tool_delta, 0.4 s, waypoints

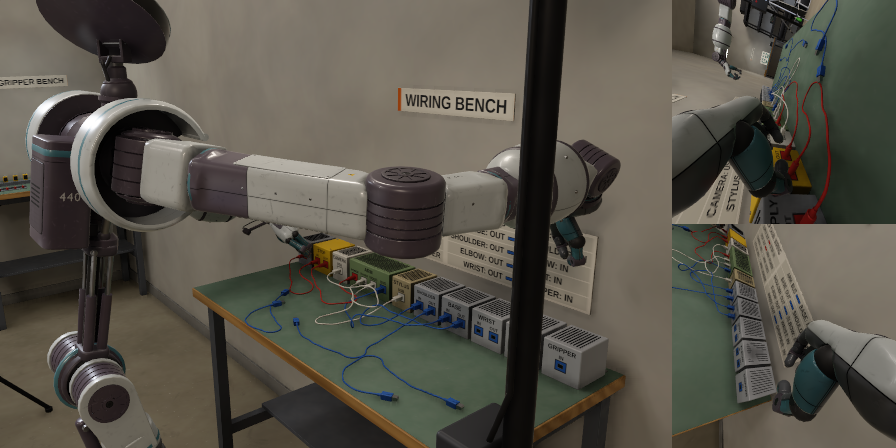R 488 435 1234, 20 98 -1, 4 0 100, 14, tips 24 34 133, 26 83 136, 9 55 93. L -112 669 2008, 63 77 10, -37 18 91, 17, tips 19 -31 133, 26 -83 135, 9 -54 93. Base. Camera 739, 0 27 96, 100 2 0

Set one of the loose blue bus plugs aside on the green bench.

R499500500500500500499t500499500i499499500m500500500 L501498495501500500497t505497500i500500500m500500500 B500500500
